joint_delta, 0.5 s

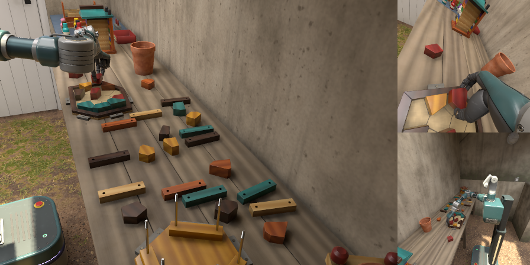R joints 87 36 -96 113 68 -50 28, 482 47 69, -1 0 -100, 56 83 0, 49, tips 15 13 124, 24 77 125, 7 78 125, -10 43 56, -22 42 51. Torso joints 670. Base. Camera 204 -1328 625, 43 73 -52, 88 -48 5

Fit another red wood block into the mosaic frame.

R489500496498486506503485t500510499i499495499m500494499r500500500l501499500 B500500500
